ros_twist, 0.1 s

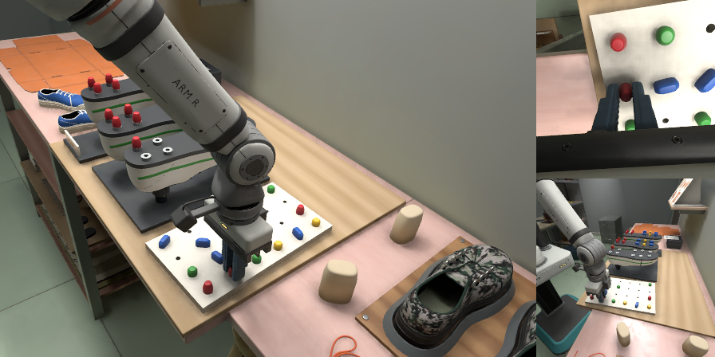R 575 37 43, -1 0 -100, -29 96 0, 14. Camera 407 -384 558, 36 72 -59, 92 -39 9

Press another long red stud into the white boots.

twist: {linear: {x: -0.028, y: 0.057, z: 0.116}, angular: {x: 0.00, y: 0.00, z: 0.00}}
gripper: {position: 0.000}
